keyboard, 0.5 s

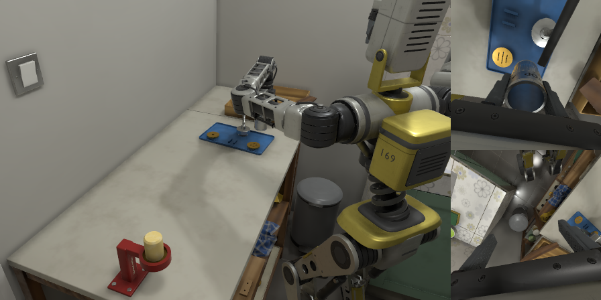R 525 261 1182, 0 100 0, -91 0 -41, 110. L 161 604 1315, 0 100 0, 41 0 91, 54. Base. Camera 1533, 1 51 86, 100 -2 0

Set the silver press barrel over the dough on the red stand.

L> a92 r28 s74 q23 x11
